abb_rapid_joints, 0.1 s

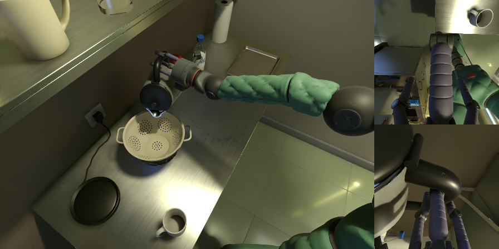R joints 44 -8 96 19 -26 -31 -122, 601 -677 365, 84 -54 0, 35 54 76, 33. L joints -22 37 -3 82 -19 73 29, 569 35 395, 0 0 -100, 0 -100 0, 102. Torso joints 396. Camera 476 -74 822, 2 -58 -82, -100 -4 1
T_ROB_R: MoveAbsJ [44.2,-7.8,96.1,18.6,-25.8,-30.6,-122.3], vmax, fine, tool0;
T_ROB_R: g_MoveTo 33.5;
T_ROB_L: MoveAbsJ [-21.9,36.7,-3.4,82.2,-19.4,73.1,29.0], vmax, fine, tool0;
T_ROB_L: g_MoveTo 102.0;
Set_torso [396.2];

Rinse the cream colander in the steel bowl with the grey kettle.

T_ROB_R: MoveAbsJ [43.0,-9.9,96.7,22.3,-22.2,-34.4,-131.5], vmax, fine, tool0;
T_ROB_R: g_MoveTo 0.2;
T_ROB_L: MoveAbsJ [-21.9,36.6,-3.4,82.4,-19.4,73.0,29.0], vmax, fine, tool0;
